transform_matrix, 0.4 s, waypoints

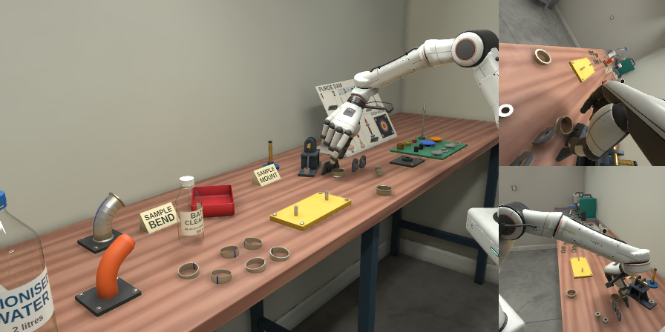R 556 -349 69, 30 -9 -95, 40 92 4, 43, tips 22 22 176, 22 111 178, 9 62 105, -14 57 93, -31 56 85. Base. Camera 713 1228 525, 10 -95 -29, -100 -9 -4
matrix: -0.869 0.397 0.296 0.556 0.388 0.917 -0.092 -0.349 -0.308 0.035 -0.951 0.069; gripper: 0.043; thumb: 0.022 0.022 0.176; index: 0.022 0.111 0.178; middle: 0.009 0.062 0.105; ring: -0.014 0.057 0.093; little: -0.031 0.056 0.085
base: 0.000 0.000 0.000

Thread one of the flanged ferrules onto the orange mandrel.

matrix: -0.880 0.382 0.284 0.555 0.362 0.924 -0.120 -0.352 -0.308 -0.003 -0.951 0.061; gripper: 0.042; thumb: 0.022 0.023 0.177; little: -0.030 0.055 0.085
